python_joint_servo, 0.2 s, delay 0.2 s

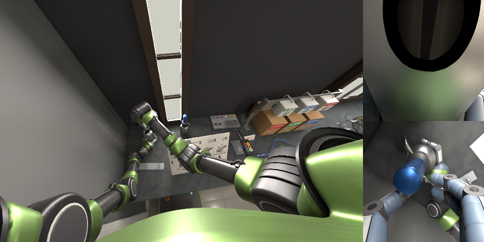R joints -38 30 78 7 -67 170, 570 176 259, 1 1 -100, -68 -74 -1, 20, tips 0 -19 145, 12 18 147, -12 18 147. L joints 9 9 39 103 -60 -34, 610 167 51, 96 -16 -23, -16 -99 -1, 36, tips 0 28 143, 12 -25 144, -12 -25 144. Torso joints 841. Base. Camera 103 -11 974, 54 -9 -84, -17 -99 0
right.servo_j([-0.663, 0.517, 1.358, 0.117, -1.175, 2.971])
right.gripper.move(0.020)
right.move_thumb(0.000, -0.019, 0.145)
right.move_index(0.012, 0.018, 0.147)
right.move_middle(-0.012, 0.018, 0.147)
left.servo_j([0.155, 0.162, 0.685, 1.800, -1.047, -0.587])
left.gripper.move(0.036)
left.move_thumb(0.000, 0.028, 0.143)
left.move_index(0.012, -0.025, 0.144)
left.move_middle(-0.012, -0.025, 0.144)
torso.move(0.841)
base.move(0.000, 0.000, 0.000)

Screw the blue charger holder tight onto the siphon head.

right.servo_j([-0.606, 0.569, 1.272, 0.459, -1.314, 2.416])
right.gripper.move(0.037)
right.move_thumb(0.000, -0.029, 0.146)
right.move_index(0.012, 0.025, 0.147)
right.move_middle(-0.012, 0.024, 0.147)
left.servo_j([0.159, 0.163, 0.658, 1.821, -1.061, -0.622])
left.gripper.move(0.022)
left.move_thumb(0.000, 0.005, 0.135)
left.move_index(0.012, -0.015, 0.143)
left.move_middle(-0.012, -0.008, 0.140)
